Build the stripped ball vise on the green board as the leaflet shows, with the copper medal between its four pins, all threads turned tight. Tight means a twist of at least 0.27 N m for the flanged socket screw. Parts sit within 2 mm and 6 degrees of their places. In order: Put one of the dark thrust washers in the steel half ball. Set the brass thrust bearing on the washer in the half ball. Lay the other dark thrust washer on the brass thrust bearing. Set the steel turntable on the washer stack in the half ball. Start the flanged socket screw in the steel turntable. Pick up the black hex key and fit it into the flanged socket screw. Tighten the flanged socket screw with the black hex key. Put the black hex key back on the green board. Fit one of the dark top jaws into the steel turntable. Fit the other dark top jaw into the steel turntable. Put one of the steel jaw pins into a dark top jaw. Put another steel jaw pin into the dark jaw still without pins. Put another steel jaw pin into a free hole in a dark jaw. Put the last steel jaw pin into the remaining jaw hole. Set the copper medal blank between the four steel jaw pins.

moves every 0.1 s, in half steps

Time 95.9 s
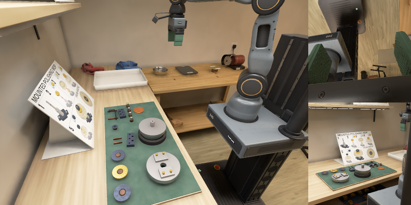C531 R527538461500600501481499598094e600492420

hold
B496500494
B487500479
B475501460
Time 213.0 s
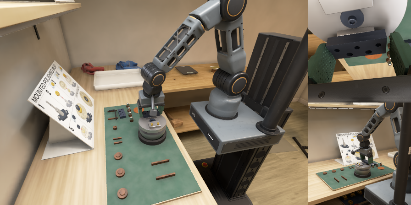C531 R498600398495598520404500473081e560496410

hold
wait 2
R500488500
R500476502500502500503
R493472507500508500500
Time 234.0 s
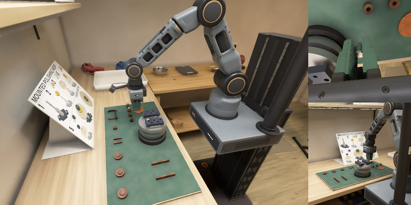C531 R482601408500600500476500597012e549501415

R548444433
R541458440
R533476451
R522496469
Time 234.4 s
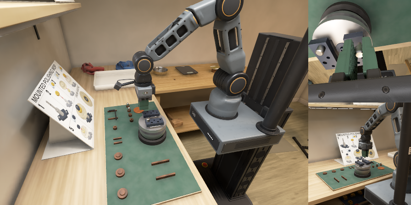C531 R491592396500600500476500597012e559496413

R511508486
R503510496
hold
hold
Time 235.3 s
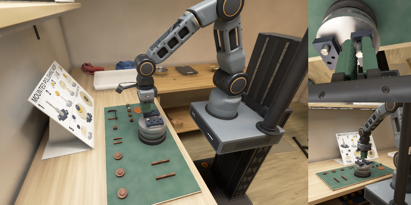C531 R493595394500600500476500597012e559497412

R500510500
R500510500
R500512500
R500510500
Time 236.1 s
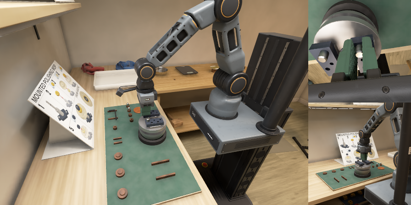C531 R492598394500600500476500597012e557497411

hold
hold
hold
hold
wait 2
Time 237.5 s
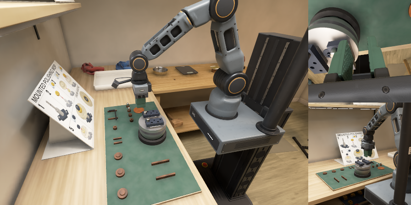C531 R485595406501600500476500597025e554498415

R454546579
R454546581
R454546581
R456544580
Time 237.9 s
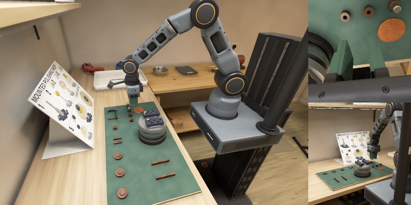C531 R475604423501600499476501597025e543505421

R459540570
R466536557
R480530535
R491524515
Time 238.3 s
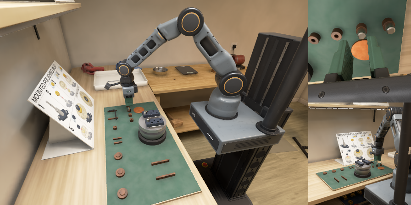C531 R469611435501600499476501597025e534512427

R497514504
hold
hold
hold
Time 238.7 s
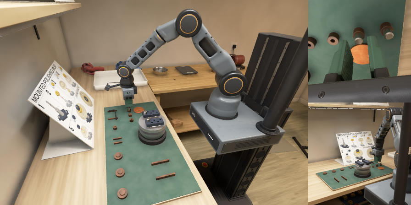C531 R468614436500600500476500597025e533512427

R500508498
R500516498
R498524498
R498526500500498500500
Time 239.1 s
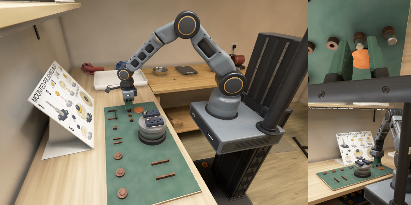C531 R468618436500600500476500597025e532514427

R500524500
R500518500
hold
R500502500
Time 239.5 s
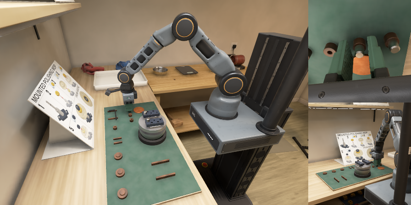C531 R468621436500600500475500597025e530516427

R500500500500500502482
hold
hold
hold
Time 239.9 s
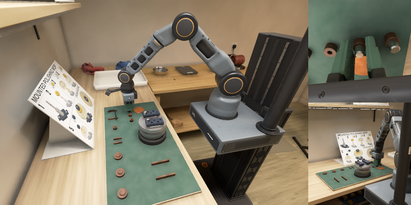C531 R468621436499600500475500597015e530516427

hold
hold
hold
hold
R500488500
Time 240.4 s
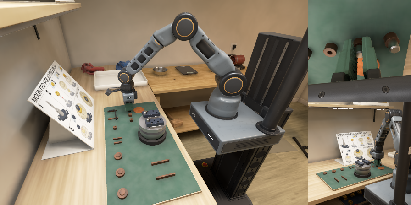C531 R468621436499600500475500597012e530516427

R502474498
R508460489
R518454477
R534450455500500498500
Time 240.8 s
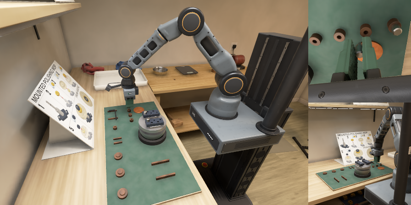C531 R471612432499600500475500597012e535511426

R549452437
R555452426
R558452423
R560452423
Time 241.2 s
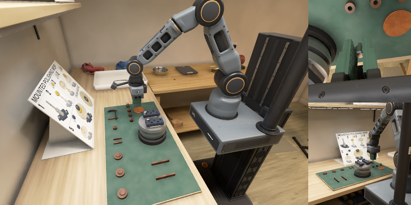C531 R483602416500600500475500597012e547502419

R562452421
R562456421
R563460419500502498500
R563470417
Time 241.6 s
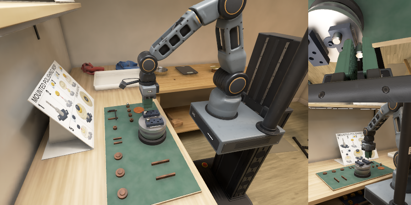C531 R496593399500600501476499597012e562495415

R563482417
R555492426
R545500441
R528510464
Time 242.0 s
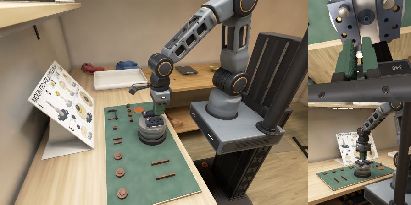C531 R507592385500600501476499597012e570493412

R513516482
R505512495
hold
R500500500
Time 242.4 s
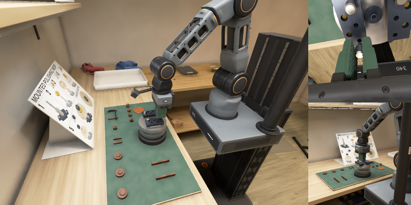C531 R508594384500600500476500597012e569493412

hold
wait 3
R500504500
R500508500
R500510500
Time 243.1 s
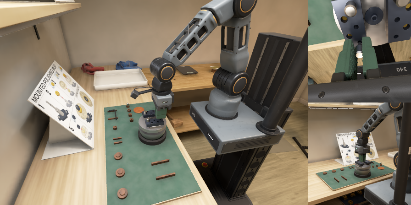C531 R508595384500600500476500597012e569493411

R500510500500498500500
R500510500
R500512500
R500510500
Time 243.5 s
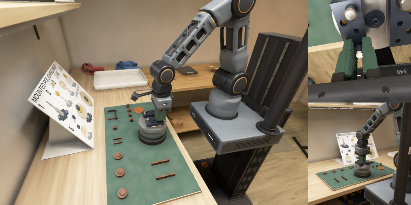C531 R508597384500600500475500597012e567494411

R500508500
R500506500
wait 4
R500500500500500500510
hold
hold
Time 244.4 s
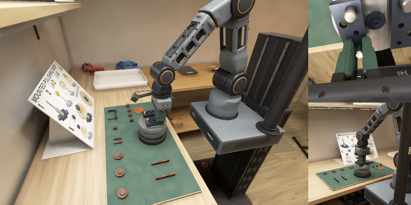C531 R508598384500600500475500597012e567494410

hold
hold
hold
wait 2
R500488500
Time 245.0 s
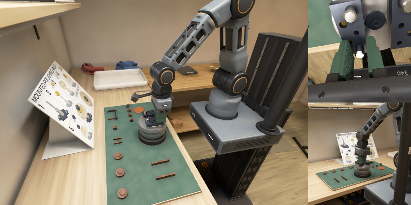C531 R508598384500600500475500597022e567494410

R500476502500500500503
R494468511
R484468522
R468480543
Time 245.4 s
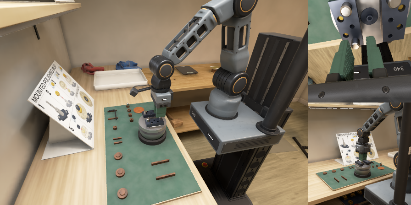C531 R507593385500600500475500597022e570493412

R457496564
R446510580
R443518585500502500500
R441526585
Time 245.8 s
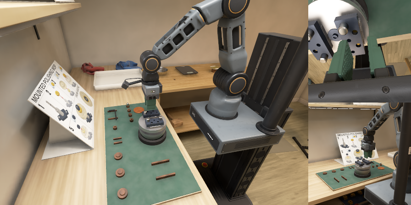C531 R496593402501600500476500597025e563495415

R441532585
R443536584
R445536584
R443536584
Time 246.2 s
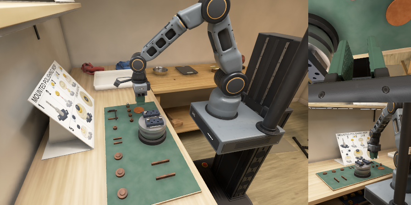C531 R484600420501600500476501597025e550500420

R443538584
R443538584500500502500
R443538584
R449534574
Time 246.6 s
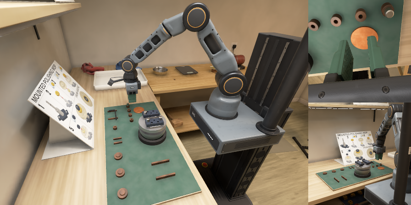C531 R471608438500600499476501597025e538508427

R459532562
R475528538
R487524516
R495514503
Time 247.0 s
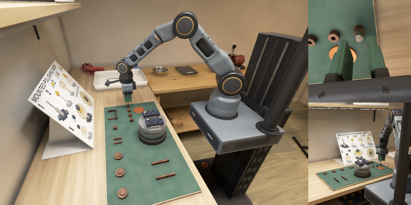C531 R465614447500600499476501597025e532515432

hold
hold
hold
hold
hold
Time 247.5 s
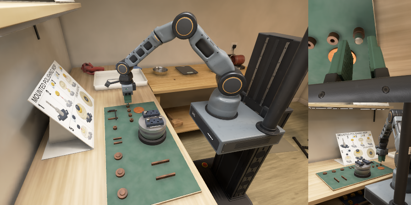C531 R465614447500600500476500597025e532515432

R498506498
R496514497
R496524497
R498526500
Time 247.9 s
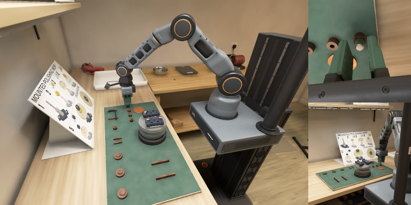C531 R465618446500600500476500597025e530517432

R500522500
R502516500
R502510500
R500502500
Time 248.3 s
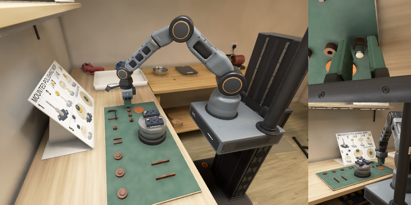C531 R465621446500600500476500597025e529518433

hold
R500498500502500500482
R500500500
hold
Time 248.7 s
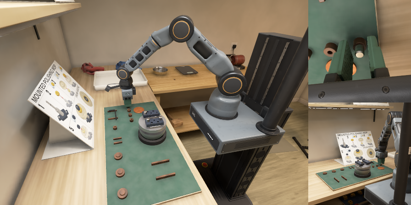C531 R465621446500600500476500597023e529518432

hold
hold
hold
hold
hold
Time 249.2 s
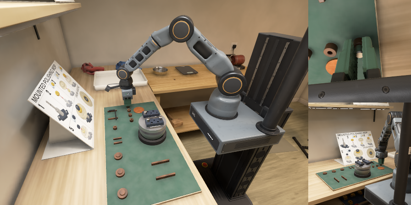C531 R465621446500600500476500597012e529518432

R500488500
R500476498
R508466489
R521464475
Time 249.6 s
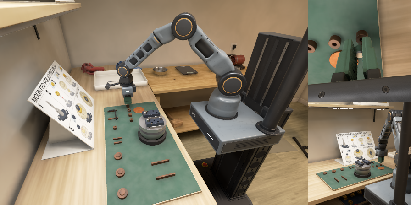C531 R466615445500600500476500597012e531516432

R536462455
R551462438
R559462427498500498500
R562460423
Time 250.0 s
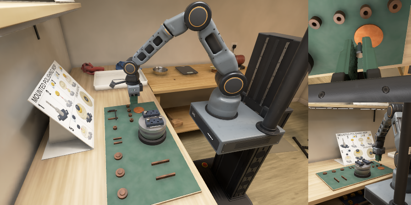C531 R477607431500600500476500597012e541506425

R562460421
R562462421
R562460421
R564460422
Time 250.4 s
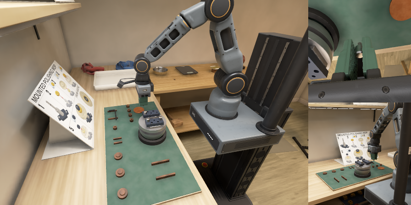C531 R491599415500600500476500597012e555498419

R562460423
R560462425
R554470436
R541482450
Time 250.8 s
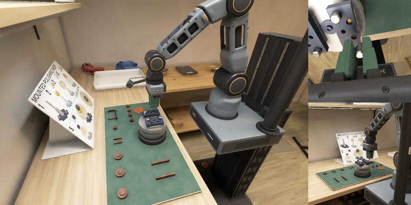C531 R502592401500600500476500597012e568493416

R526498468
R511510484
R503512494
hold
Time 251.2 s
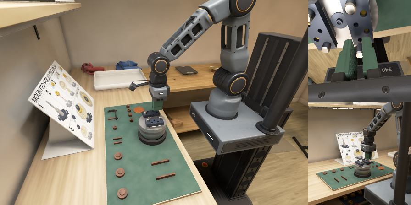C531 R505593397501600500476501597012e570493415

R500500500
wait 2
R500502500
R500506498
R500510498500498502500
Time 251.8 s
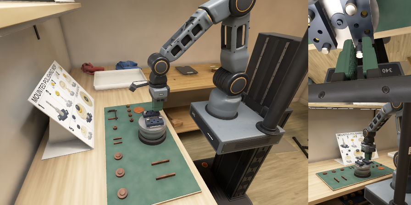C531 R505594397500600500476501597012e569493415

R500510500
R500510500
R498510500
R498514500
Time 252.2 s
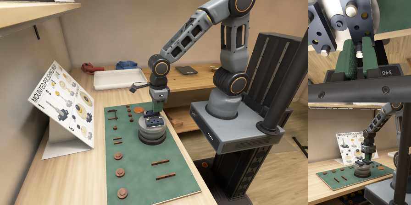C531 R505596397499600499475500597012e568493414

R500518500
R500512500
hold
R500500500
hold
